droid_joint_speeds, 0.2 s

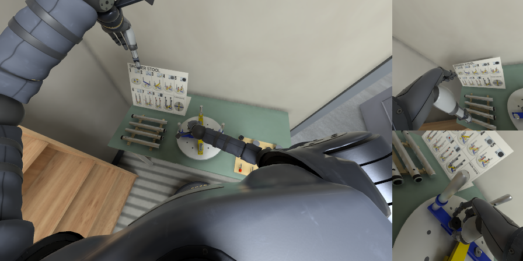R joints 10 21 -45 90 -8 -60 57, 479 -129 71, 0 0 -100, 100 -10 0, 19, tips 6 22 124, 25 68 126, 7 44 70, -10 41 63, -22 40 57. L joints 87 17 -67 91 52 -98 63, 603 25 539, 0 0 -100, -100 0 0, 96, tips 15 12 123, 21 -106 124, 4 -106 125, -13 -107 122, -28 -104 102. Torso joints 845. Base. Head -20 62. Camera 111 -22 819, 44 -16 -88, -34 -94 0

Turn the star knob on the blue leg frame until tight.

[0.00, 0.00, 0.00, 0.00, 0.00, 0.00, 0.00, 0.93, 0.001, 0.028, 0.001, 0.002, -0.022, -0.004, 0.000, 0.000, 0.000, 0.000, 0.000, 0.000, 0.000, 0.000, 0.000, 0.00, 0.00, 0.00, 0.00, 0.00, 0.00, 0.00, 0.00, 0.000, 0.000, 0.000, 0.000, 0.000, 0.000, 0.000, 0.000, 0.000, 0.000, 0.000, 0.000, 0.000, 0.000, 0.000, 0.000, 0.000, 0.000, 0.00, 0.00, 0.00]
